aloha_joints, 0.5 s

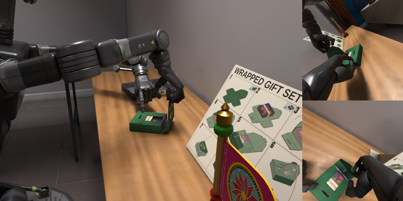R joints 125 42 -105 80 90 -82 55, 618 -265 865, -32 10 -94, 89 -30 -34, 22, tips 17 21 106, 17 72 107, 6 44 74, -10 41 66, -21 39 60. L joints 100 12 -89 66 123 -53 -52, 579 -106 788, -1 -21 -98, 5 98 -21, 0, tips 33 -78 95, 29 -109 122, 6 -40 64, -10 -38 58, -22 -37 55. Torso joints 129. Base. Camera 299 -1103 1211, 28 89 -35, 95 -31 -2
[1.748, 0.202, -1.548, 1.144, 2.140, -0.924, -0.913, 0.00, 0.033, -0.078, 0.095, 0.029, -0.109, 0.122, 0.006, -0.040, 0.064, -0.010, -0.038, 0.058, -0.022, -0.037, 0.055, 2.174, 0.735, -1.831, 1.391, 1.577, -1.426, 0.967, 0.23, 0.017, 0.021, 0.106, 0.017, 0.072, 0.107, 0.006, 0.044, 0.074, -0.010, 0.041, 0.066, -0.021, 0.039, 0.060, 0.129, 0.000, 0.000, 0.000]

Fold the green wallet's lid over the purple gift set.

[1.751, 0.190, -1.573, 1.135, 2.120, -0.924, -0.897, 0.00, 0.033, -0.078, 0.095, 0.026, -0.100, 0.125, 0.006, -0.040, 0.065, -0.010, -0.038, 0.058, -0.022, -0.038, 0.055, 2.181, 0.848, -1.866, 1.802, 1.353, -1.355, 1.299, 0.23, 0.017, 0.021, 0.107, 0.016, 0.072, 0.107, 0.006, 0.044, 0.075, -0.010, 0.041, 0.066, -0.021, 0.039, 0.059, 0.129, 0.000, 0.000, 0.000]
